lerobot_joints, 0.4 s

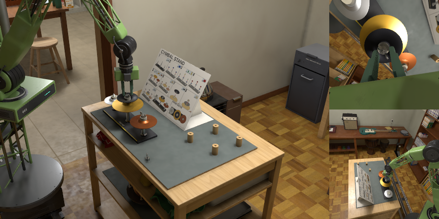R joints -4 28 119 0 32 -115, 711 51 934, 0 0 -100, 87 49 0, 27. Torso joints 573. Base. Camera 1407 -1446 1805, -28 82 -50, 95 32 0
{"j1.pos": -4.5, "j2.pos": 28.1, "j3.pos": 119.5, "j4.pos": -0.2, "j5.pos": 32.2, "j6.pos": -115.0, "grip.pos": 26, "t1.pos": 573.0, "forward.pos": 0.0, "left.pos": 0.0, "turn_left.pos": 0.0}

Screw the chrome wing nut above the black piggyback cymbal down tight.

{"j1.pos": -4.4, "j2.pos": 28.1, "j3.pos": 119.7, "j4.pos": -0.2, "j5.pos": 32.0, "j6.pos": -118.6, "grip.pos": 26, "t1.pos": 573.0, "forward.pos": 0.1, "left.pos": -0.1, "turn_left.pos": 0.0}
